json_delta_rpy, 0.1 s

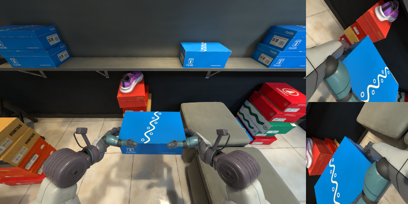R 584 -94 629, 34 89 -29, 67 -45 -59, 119, tips 21 -44 130, 30 159 131, 6 161 131. L 588 103 633, 34 -89 -30, -68 -45 57, 119, tips 21 44 130, 30 -159 131, 6 -161 131. Base. Head 0 42. Camera 304 0 1100, 74 0 -67, 0 -100 0

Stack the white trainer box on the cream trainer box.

{"base": {"forward": 2.5, "left": -13.8, "turn_left": 0.1}}
